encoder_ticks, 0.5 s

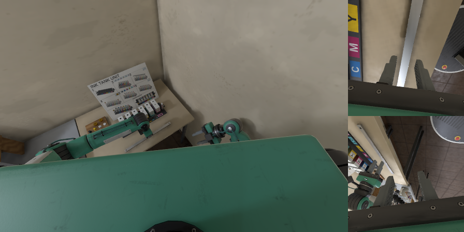R joints -21 24 -4 130 -120 87 -101, 316 -160 185, 4 67 -74, -82 -40 -41, 44. L joints 32 35 -73 102 41 -81 3, 428 145 45, 0 1 -100, -87 -49 0, 34. Torso joints 854. Base. Head -6 61. Camera 119 -7 827, 49 -5 -87, -11 -99 0
1813,2318,1997,3524,677,3033,897,44,2409,2444,1219,3206,2510,1123,2080,34,854,0,0,2048,1979,2737

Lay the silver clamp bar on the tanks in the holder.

1813,2318,1997,3524,678,3033,897,44,2400,2438,1215,3184,2500,1146,2073,34,854,0,0,2048,1980,2737
